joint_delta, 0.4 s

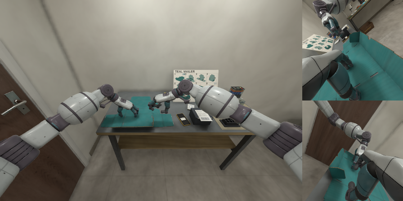R joints 96 40 -66 89 109 -59 -50, 774 -42 101, 3 27 -96, 8 96 27, 29, tips 24 24 133, 25 92 135, 8 54 93. L joints 87 40 -54 81 92 -71 -62, 820 176 23, 14 -1 -99, -4 100 -1, 88, tips 21 -4 153, 30 -112 154, 6 -112 154. Torso joints 391. Base. Head 0 34. Camera 236 -1 560, 83 0 -56, 0 -100 0

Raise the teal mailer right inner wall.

R495537502454520455435499t500500500i500500499m500500500 L492497500490503505489485t503496500i501503501m500500500 B500500500 E499500
